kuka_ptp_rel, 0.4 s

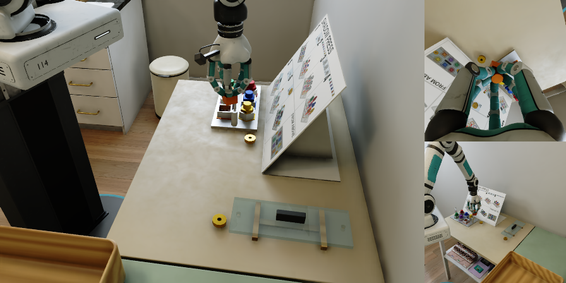R joints -32 30 116 -2 33 -75, 468 247 935, 2 -1 -100, -32 95 -2, 20, tips 0 -15 145, 18 -7 147, 13 16 148, -13 14 147, -13 -5 144. Torso joints 745. Base. Camera 834 -488 1418, -39 68 -62, 87 49 -1

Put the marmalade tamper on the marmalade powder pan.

PTP_REL {A1 -9.12, A2 4.35, A3 -1.48, A4 0.63, A5 -2.04, A6 19.84}
GRIP(5.8)
SET_ring({ring_x 1.3, ring_y 0.4, ring_z 0.0})
